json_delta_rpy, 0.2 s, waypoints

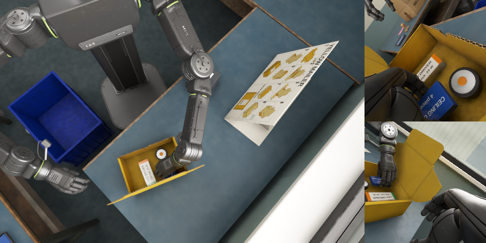R 529 -279 162, 15 29 -95, 81 51 29, 40, tips 12 13 105, 18 66 105, 3 66 106, -10 66 102, -23 67 92. L 608 9 42, 12 -1 -99, 6 100 0, 45, tips 13 -10 105, 18 -67 105, 3 -67 105, -11 -63 102, -23 -63 92. Base. Camera 704 27 1045, -24 11 -96, 41 91 1

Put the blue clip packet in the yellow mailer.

{"right": {"position": {"x": 0.0, "y": 0.1, "z": -0.1}, "thumb": {"thumb_x": 0.1, "thumb_y": -0.7, "thumb_z": 0.0}, "index": {"index_x": 0.0, "index_y": 0.1, "index_z": 0.0}, "middle": {"middle_x": 0.0, "middle_y": 0.1, "middle_z": 0.0}, "ring": {"ring_x": 0.0, "ring_y": 0.1, "ring_z": 0.0}, "little": {"little_x": -0.1, "little_y": 0.1, "little_z": 0.0}}, "left": {"position": {"x": 0.7, "y": 0.0, "z": -8.4}, "rotation": {"roll": 0.1, "pitch": -0.1, "yaw": 0.0}, "grip": 0.37, "thumb": {"thumb_x": 0.2, "thumb_y": -19.3, "thumb_z": -3.0}, "index": {"index_x": -1.0, "index_y": 11.0, "index_z": -1.0}, "middle": {"middle_x": 0.1, "middle_y": 5.9, "middle_z": -1.1}, "ring": {"ring_x": 0.2, "ring_y": 2.4, "ring_z": -0.5}, "little": {"little_x": 0.0, "little_y": 0.2, "little_z": 0.0}}}
